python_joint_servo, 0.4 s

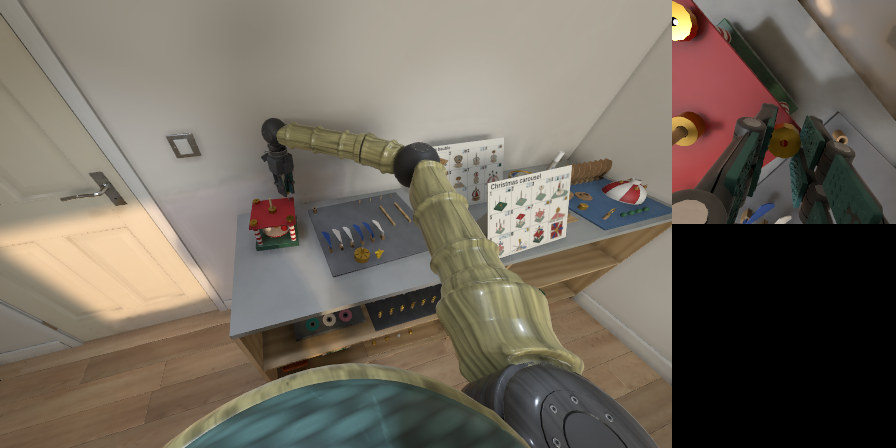R joints 93 25 87 69 93 91 -161, 923 -108 975, -1 -1 -100, 41 -91 0, 23. Torso joints 635. Base. Head -21 42. Camera 129 -29 1489, 69 -26 -68, -35 -94 0
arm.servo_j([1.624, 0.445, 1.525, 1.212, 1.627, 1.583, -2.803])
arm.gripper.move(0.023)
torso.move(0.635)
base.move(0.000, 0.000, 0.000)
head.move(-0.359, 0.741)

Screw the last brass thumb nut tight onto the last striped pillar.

arm.servo_j([1.621, 0.445, 1.522, 1.215, 1.620, 1.573, -2.812])
arm.gripper.move(0.000)
